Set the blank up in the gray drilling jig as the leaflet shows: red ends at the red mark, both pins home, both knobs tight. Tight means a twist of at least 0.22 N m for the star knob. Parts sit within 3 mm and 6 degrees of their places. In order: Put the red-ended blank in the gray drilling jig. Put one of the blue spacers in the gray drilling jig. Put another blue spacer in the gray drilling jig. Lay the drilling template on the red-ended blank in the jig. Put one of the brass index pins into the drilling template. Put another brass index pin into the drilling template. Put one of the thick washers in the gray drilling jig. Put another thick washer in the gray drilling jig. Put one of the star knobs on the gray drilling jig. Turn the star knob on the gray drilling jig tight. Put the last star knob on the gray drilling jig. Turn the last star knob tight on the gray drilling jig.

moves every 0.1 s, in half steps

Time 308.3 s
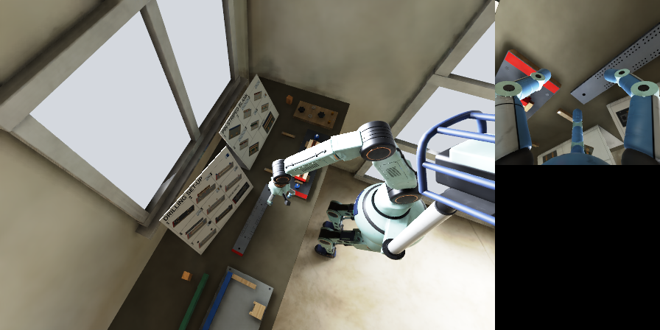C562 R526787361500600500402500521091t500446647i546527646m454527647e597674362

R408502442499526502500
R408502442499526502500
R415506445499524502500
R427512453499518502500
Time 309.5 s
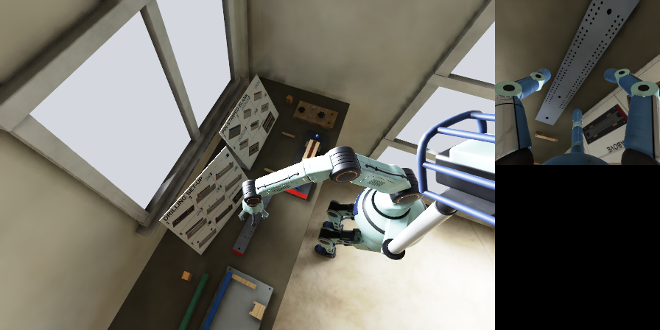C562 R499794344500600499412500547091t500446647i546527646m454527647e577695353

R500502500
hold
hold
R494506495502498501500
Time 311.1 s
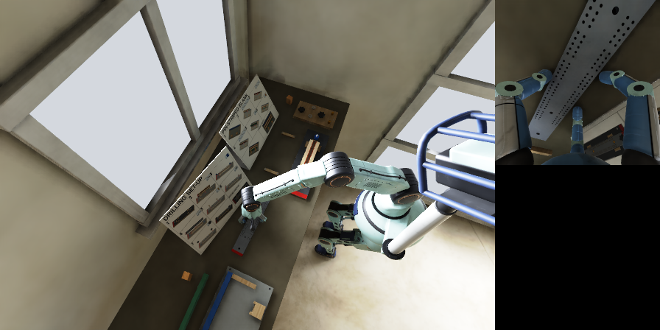C562 R497804342499600501411499545079t500448647i539522646m460523647e573701352

Ri496498500m504497500
R500502500499500497500i496498500m505498500
R499506502498500495500i496498500m505498500
R499508502496500494500i496498500m505498500
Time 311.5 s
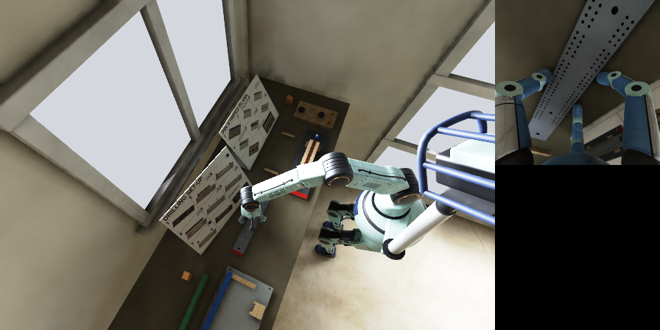C562 R497804342501600499411501545074t500448647i537520646m465521647e573702352

R500510500495500491500m505497500
R500514500495500491500i496498500
R500516500497500492500i496498500
R503520499496500489500
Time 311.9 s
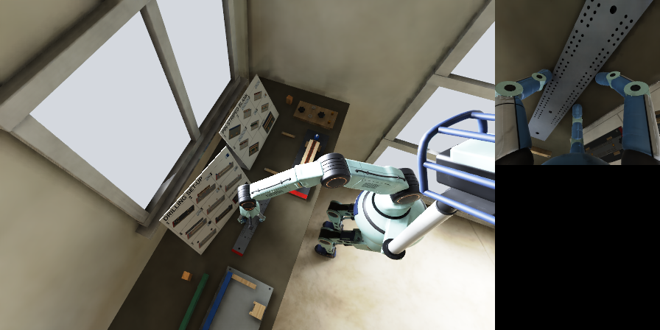C562 R496804342505600497411506545072t500448647i535519646m465520647e571705352

R503522499496500489500
R503526499494500489500
R504528500494500489500i496499501m501501500
hold
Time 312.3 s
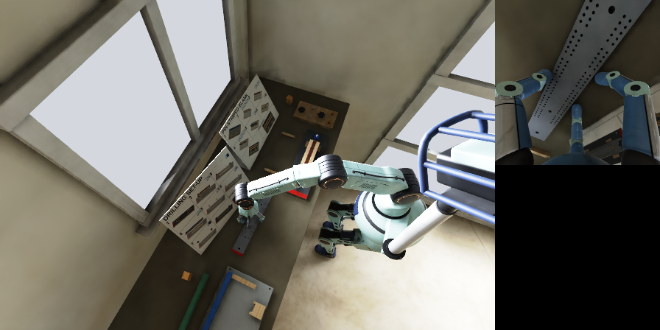C562 R496804342509599495411510545072t500448647i535518645m464519646e570708353

Rt500508499i490497499m510496498
Rt500521497i477488493m524488493
R507528499t500532492i464481483m538480483
Rt500532490i463479481m535481481
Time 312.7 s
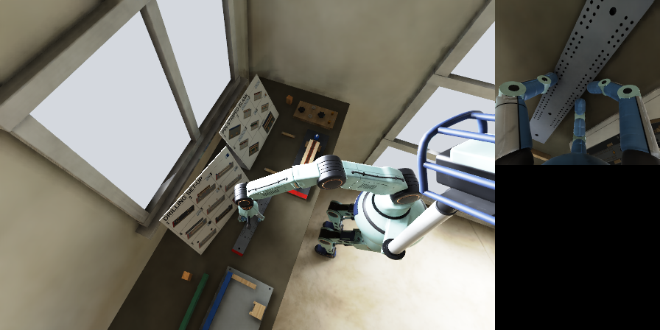C562 R496805342511599494412513545039t500458645i513515640m488515640e569709353

Ri476481485m523481485
R504516500i486482490m513482490
R506496501i489483491
R505472503
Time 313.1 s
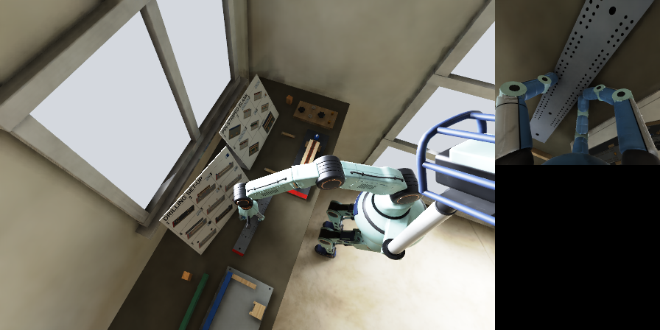C562 R497805342513599494412514545033t500457646i506515639m494515639e569710353

R505436504
R509410509
R524414520
R538434533
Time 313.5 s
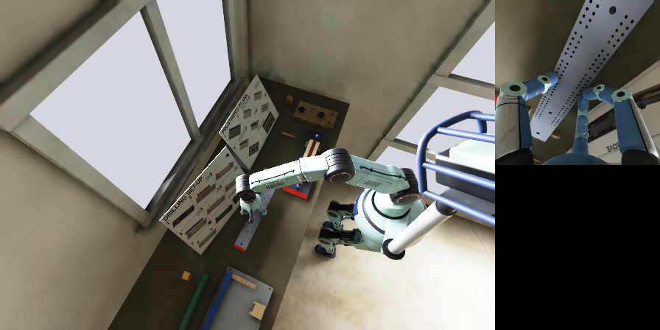C562 R500788345511599494411513545033t500458646i506515639m494515639e574700355

R555454548
R569472561
R577486567499498497500
R579494567
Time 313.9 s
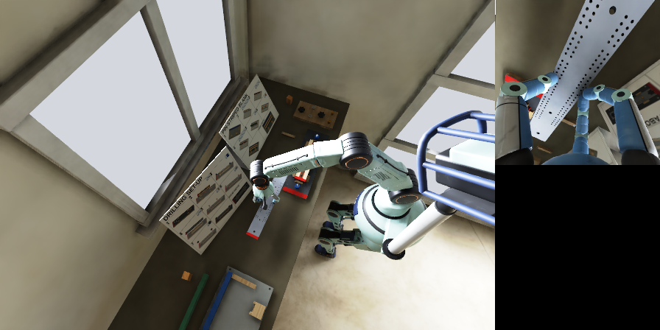C562 R516783358511599494411513544033t500458646i506515639m494515639e585685361

R580498570501498498500
R580498570
R580496570499498497500
R581496568
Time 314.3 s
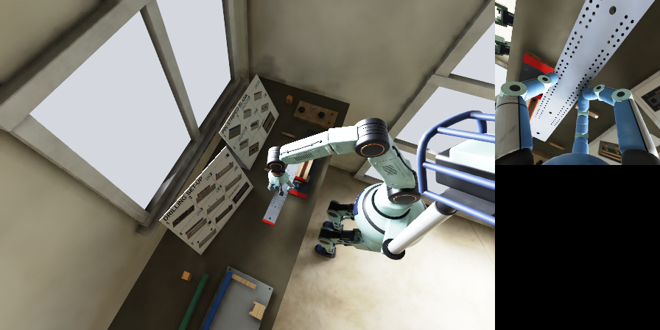C562 R533783374512599494410513543033t500458646i506515639m494515639e597675367

R581498568
R578498569500498500500
R578496569
R577496567
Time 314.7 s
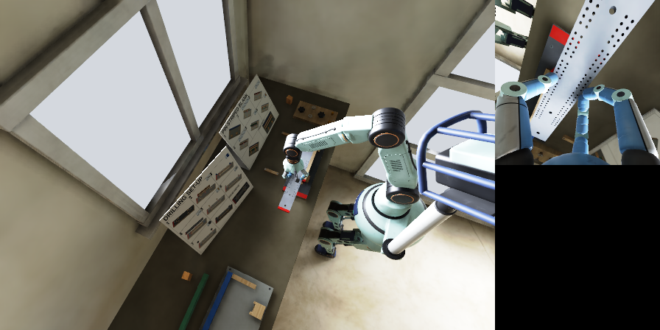C562 R551784388511599494410512542033t500458646i506515639m494515639e608668371

R579498567
R575498566501498498500
R566498557
R553500547
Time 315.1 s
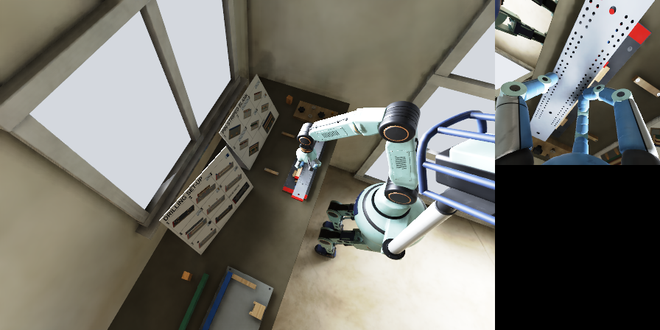C562 R567784402511599495410512541033t500458646i506515639m494515639e616664374

R539504536
R526508525
R514510513
R503510503
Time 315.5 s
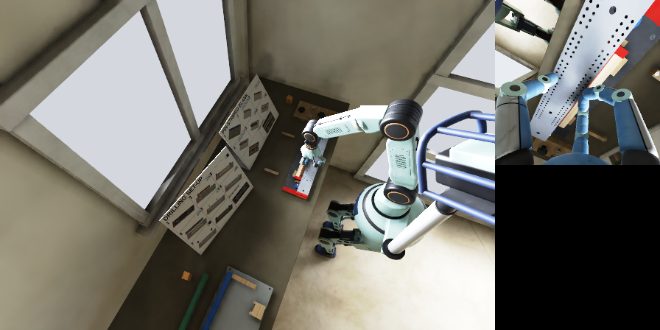C562 R572786406511599495410513541033t500458646i506515639m494515639e618664376

R500508500
R500506500
R500502500
R500500500
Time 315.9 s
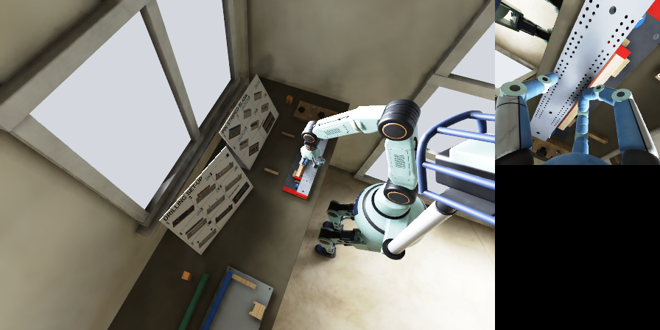C562 R571788406512599495410513541033t500458646i506515639m494515639e617665376

hold
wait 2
R493498515499500497500
R488498532502500496500
R484498543
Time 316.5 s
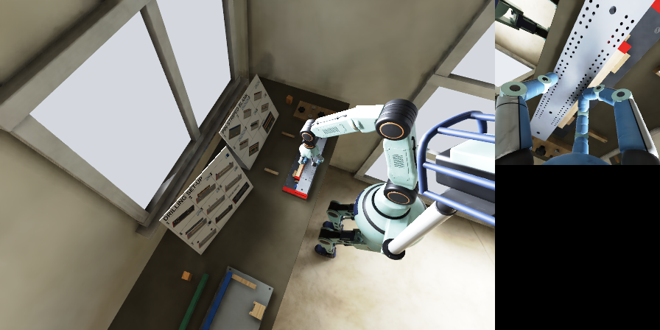C562 R570788410513599495410514541033t500458646i506515639m494515639e615666378

R485498546503500497500
R489504539
R492508527
R496508514
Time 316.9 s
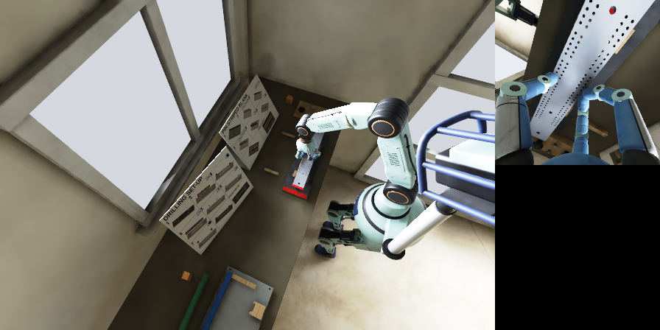C562 R568789418514599497410514541033t500458646i506515639m494515639e612669382

R497502503
hold
R500498500
hold
hold
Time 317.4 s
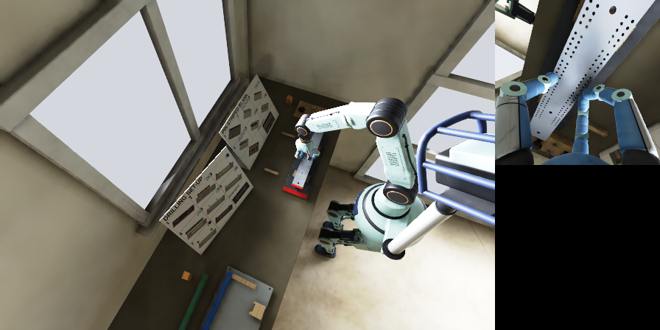C562 R567790419514599497410514541033t500458646i506515639m494515639e611670383

hold
R501502498
R501506498
R500508500
R499508502
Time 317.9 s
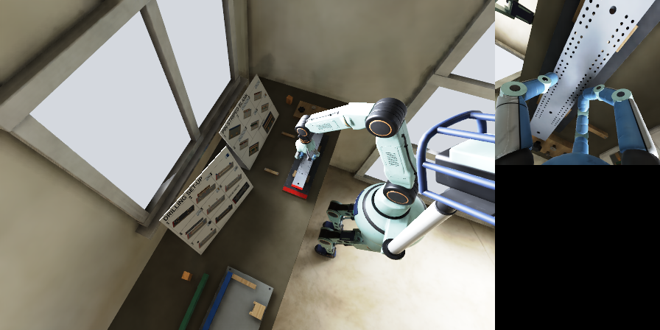C562 R568791418514599497410514541033t500458646i506515639m494515639e610670383

R500508500
R500506500
R500506500
R500506500
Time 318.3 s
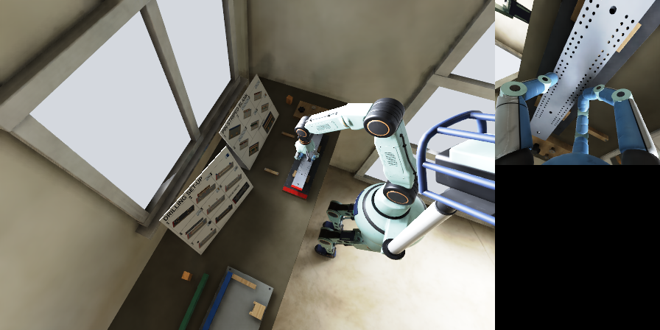C562 R567793419514599497410514541033t500458646i506515639m494515639e609671384

R500508500
R500508500
R500508500
R500506500
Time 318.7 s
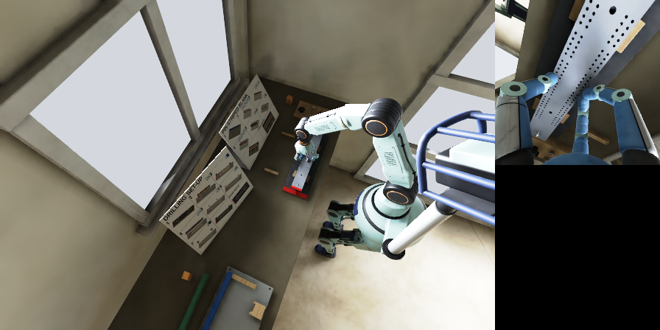C562 R567796419514599497410514541033t500457646i506515639m494515639e608672385

hold
hold
R500498500
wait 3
R500502500t500529491i488487491m511487491
R500504500t500518496i501495500m498495500
R501506498t500501500i522508507m477508507
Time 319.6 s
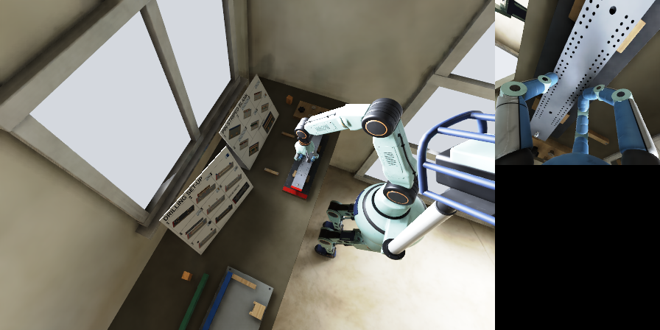C562 R567796419514599497410514541034t500458646i507515639m493515639e608672385

Rt500492501i534515508m465515508
Rt500490501i537516506m463516506
Rt500488500i524506501m476506501
Rt500491501i510499500m490499500
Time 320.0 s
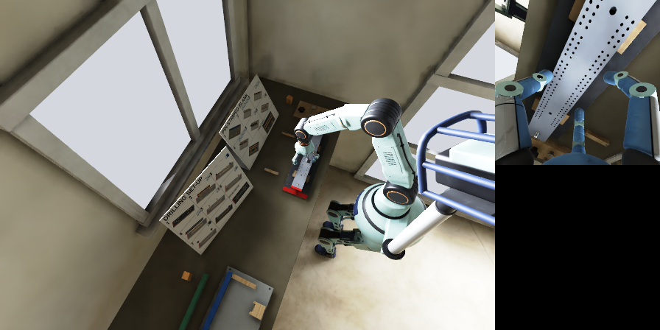C562 R567796418515599497410515541089t500448646i545528647m455528647e608672385

Rt500495500i502497500m499497500
Rt500501500i499498500
Rt500503500
R502498501t500504500
R502496501
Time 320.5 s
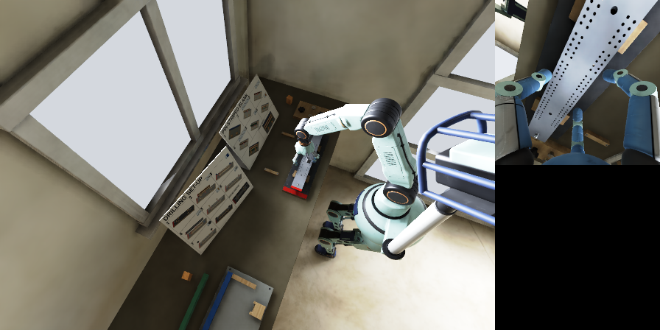C562 R568796418514599497410514541087t500448647i545526647m456526647e608672385

R500496500
hold
hold
R502480501t500503500i497498500m503498500
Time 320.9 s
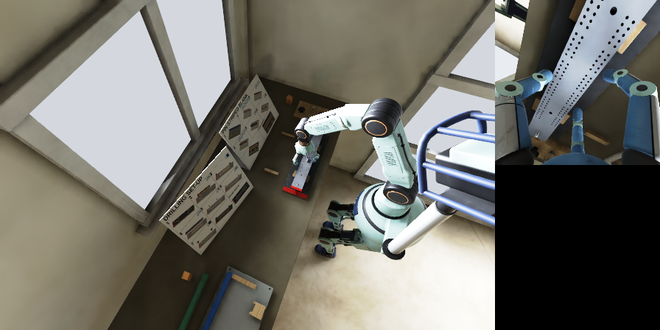C562 R568795418514599497410514541086t500449647i545525647m456526647e608672385

R505460504t500512500i490494500m510494500
R518460524499500502500t500512500i490494500m510494500
R533470548501502503500t500512500i489494500m510494500
R545482569500502504500t500512500i489494500m511494500
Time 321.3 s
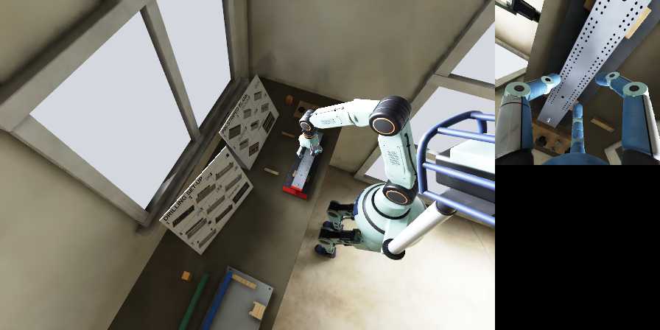C562 R573787426512599497410512542059t500463647i533519647m467519647e614669384

R553490580500500504500t500512500i489494500m511494500
R556496583502500505500t500512500i489494500m511493500
R558500584502502505500i489494500m510494500
R558502584502502505500t500508497i489494496m511494496
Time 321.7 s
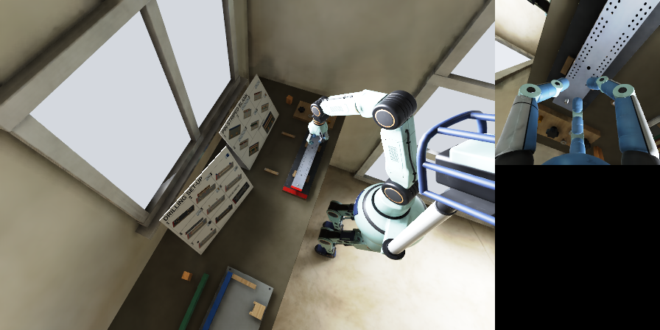C562 R585787444508600497410508543030t500477647i520512647m480512647e619669390

R558502584502502505500t500504500i496498500m504498500
R558500584502502505500t500508497i491494495m510494495
R560500585502500505500t500515493i481489489m519489489
R558502584504500506500t500502500i496498499m504498499
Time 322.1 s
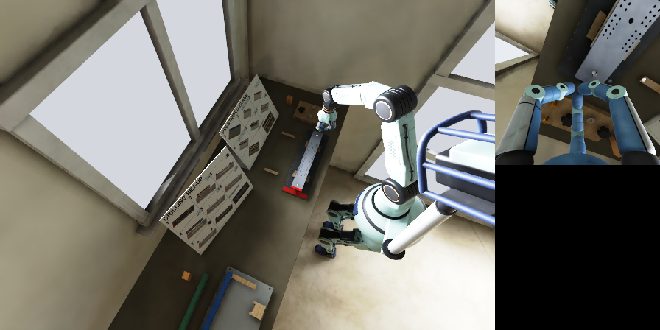C562 R598787462503600498410504543000t500490641i506503640m494503640e623671399

R555500585t500493504i508505505m491505505
R552502577503502503500
R546504568503502503500m493504503
R533506548i503502501
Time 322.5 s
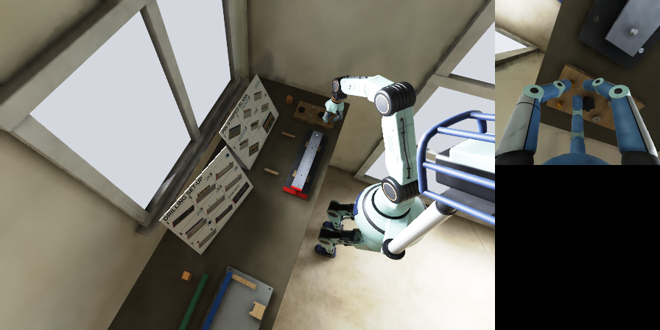C562 R609787478500600499410501544022t500480647i516509646m483510646e627676408

R522510532502500501500
R512512517
R504512506
R498510499
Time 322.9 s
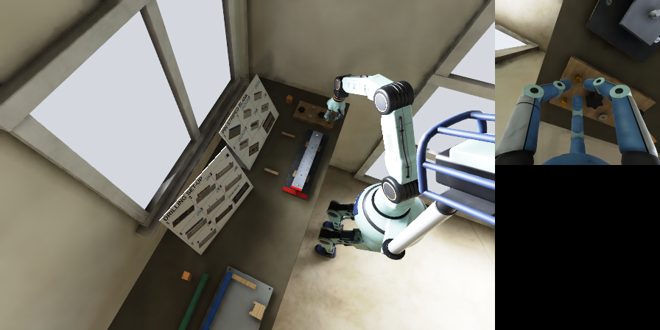C562 R611790481500600500410500544024t500480647i517510646m483510646e628678412

R498508499
R500506500
hold
hold
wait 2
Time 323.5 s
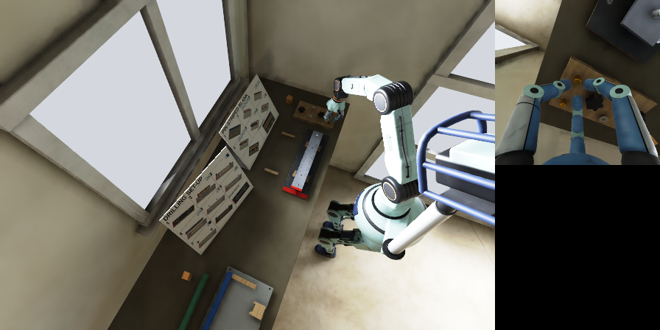C562 R611791481500600500410500544024t500480647i517510646m483510646e628679412

R499516497
R500532496
R502536496
R501528498501500503500
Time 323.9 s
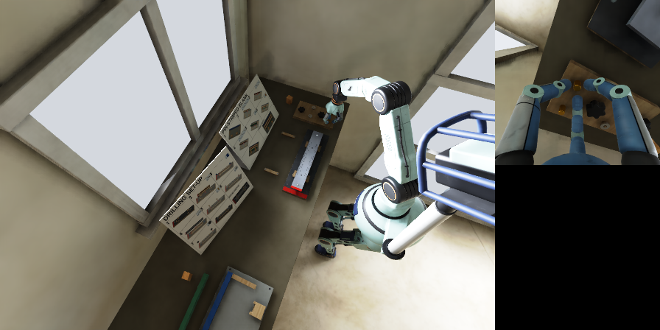C562 R611796481500600500410500544024t500480647i517510646m483510646e627680414

R500520500
R500510500500500500500
hold
hold
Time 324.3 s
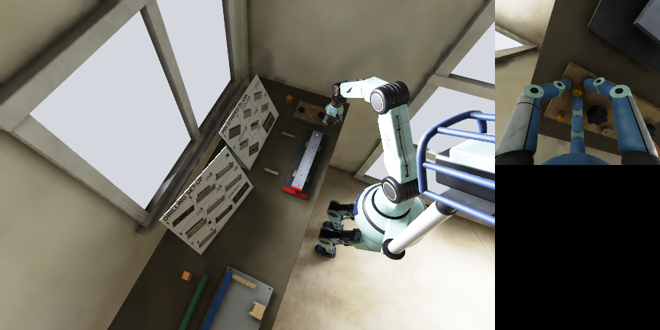C562 R611799480500600500410500544024t500480647i517510646m483510646e627682415

Rt500506500i496498500m504498500
hold
Rt500506500i496498500m504498500
Rt500506500i496497500m504498500
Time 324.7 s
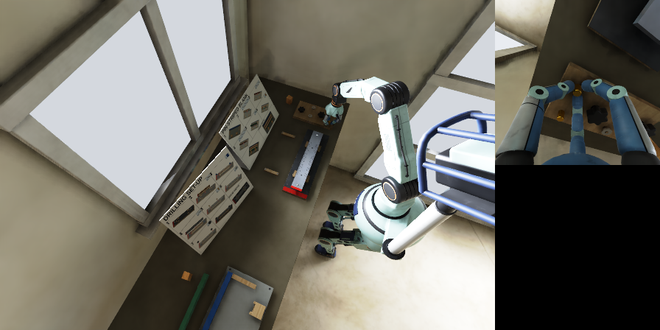C562 R611799480500600500410500544014t500486647i513508647m486508647e627681415

Rt500506500i496497500m504498500
Rt500500499i496497500m500499500
Rt500503499i499499500m502498499
Rt500507497i495497497m507495496
